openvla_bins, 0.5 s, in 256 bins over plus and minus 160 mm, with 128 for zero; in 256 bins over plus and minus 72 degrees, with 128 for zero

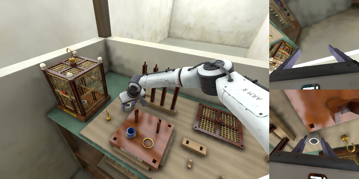R -41 103 778, -20 51 83, -87 30 -39, 62. L -461 130 94, -36 48 80, -70 43 -57, 128. Base. Head -25 37. Camera 590, 0 -80 -60

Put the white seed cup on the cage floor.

127 128 128 128 127 129 63 128 128 128 128 128 128 255 128 128 128 128 128
